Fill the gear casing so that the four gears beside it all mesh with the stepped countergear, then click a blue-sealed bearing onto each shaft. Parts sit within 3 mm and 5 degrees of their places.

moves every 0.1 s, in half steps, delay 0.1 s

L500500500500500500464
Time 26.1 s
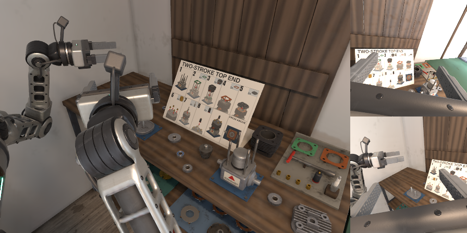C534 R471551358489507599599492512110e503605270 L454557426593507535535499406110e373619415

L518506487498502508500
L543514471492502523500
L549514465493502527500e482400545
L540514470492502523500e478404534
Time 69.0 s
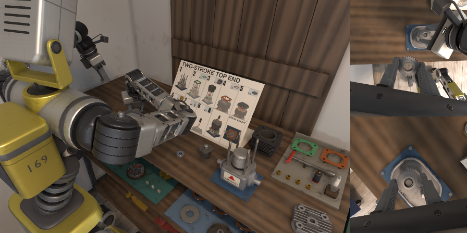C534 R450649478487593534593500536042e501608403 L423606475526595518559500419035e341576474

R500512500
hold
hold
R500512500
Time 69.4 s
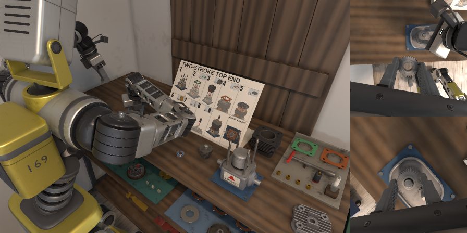C534 R450651478487593534593500536042e501609403 L423606475526595518559500419035e341576474

R500522500
R500522500
R500514500
R500506500
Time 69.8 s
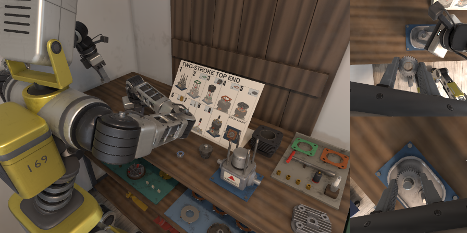C534 R450656478487593534593500536042e500611402 L423606475526595518559500419035e341576474

R500502500500500500510
R500500500500500500508
R500494500
R500462500
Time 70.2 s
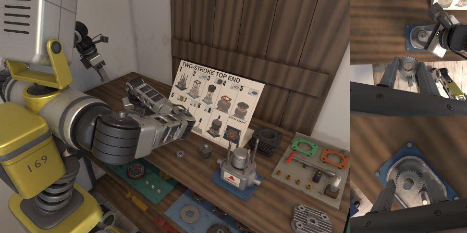C534 R450656478487593534593500536050e500611402 L423606475526595518559500419035e341576474

R506430499500502500526 L503504501
R535432501500516500500 L519522501500506500500
R566450503500528500500 L537546504500512500500
R585460504498534501500 L550562506500516500500
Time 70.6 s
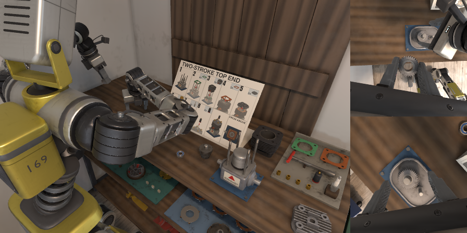C534 R453644478489593535595500531076e503606403 L424608475526595518557500418035e342576475

R590462504498538501500 L556570505500518500500
R591466501500538500500 L559572505502520499500
R590470499500536500500 L559572505502520499500
R584472493500536500500e526494481 L559572505500518500500
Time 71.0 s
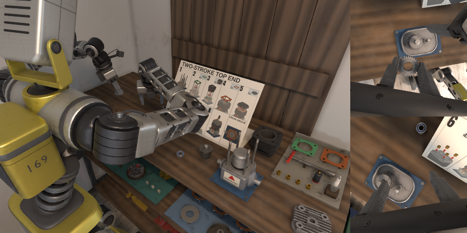C534 R475635478499593536600501500076e513601398 L438625476528595514544500410035e354585479

R579478485499538498500 L557572506500518500500
R573486474499538498500 L546570504501516497500
R568492465500538500500 L532564503501510497500
R559498454498538501500 L515538503500506500500
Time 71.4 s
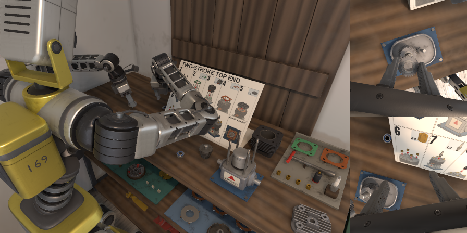C534 R490631475509593535597500475076e517600394 L449639477530595510533500406035e361591480

R554504446498536501500 L505512501500502500500
R547510438499536498500
R543516431499538498500
R540520426498538501500
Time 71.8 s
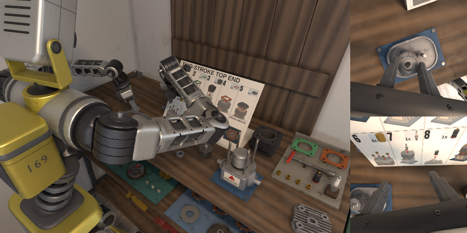C534 R503632461519593530584500445076e526604382 L451644477530595510531500405035e362593480

R539522420498536501500e534500439
R538522418500536500500e531496438
R536522419498538501500e526502437
R536524419498538501500e526490437
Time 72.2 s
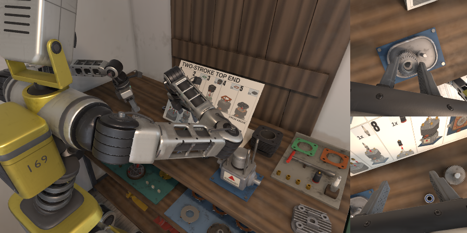C534 R512637443527593524564501424076e532604368 L451644477530595510531500405035e362593480

R536524422497536499500e523490436
R537526428497536499500e514498441
R536534438498534501500
R532546459498522501500
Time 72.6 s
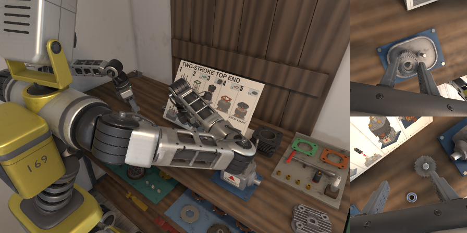C534 R519642428532594515543500410076e535603357 L451644477530595510531500405035e362593480

R525550479500508500500
R515534494
hold
R500500500
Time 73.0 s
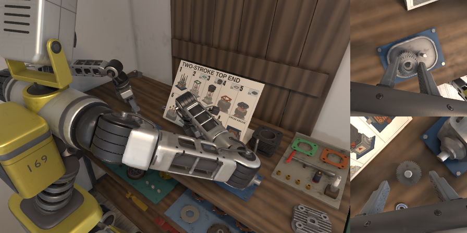C534 R525651422533594512534500406076e535605349 L451644477530595510531500405035e362593480

hold
R500502500 L500500500
R506516503 L500508500
R512532505 L500518500
R514538504 L500524500
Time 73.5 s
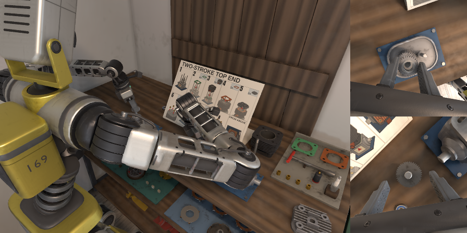C534 R525653422533594512534500406076e535606349 L451645477530595510531500405035e362594480

R512534505500500500460 L500522500
R506520503500500500460 L500520500
R504506502500500500460 L500520500e500502500
R501502502500500500490 L500512500
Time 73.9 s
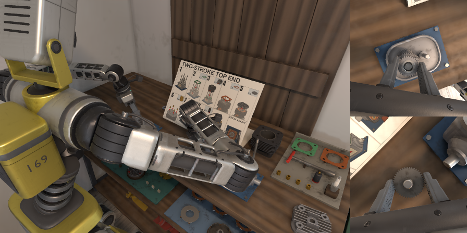C534 R527659423533594512534500406052e534607349 L451650477530595510531500405035e362595479

R501502502500500500490
R501502502500500500490
hold
L500500500
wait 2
R492472507502494499500 L500506500
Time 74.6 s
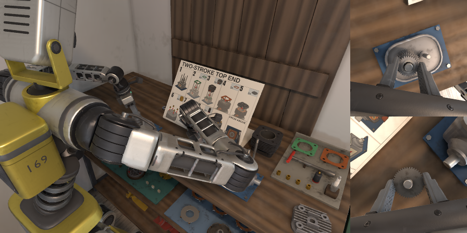C534 R528659423533594511534499406052e534608349 L451651477530595510531500405035e362595480

R479446516502488499500 L500512500
R463434528502478499500 L500508500
R448440537500468500500 L500502500500500500510
R441444541500464500500 L500500500500500500508
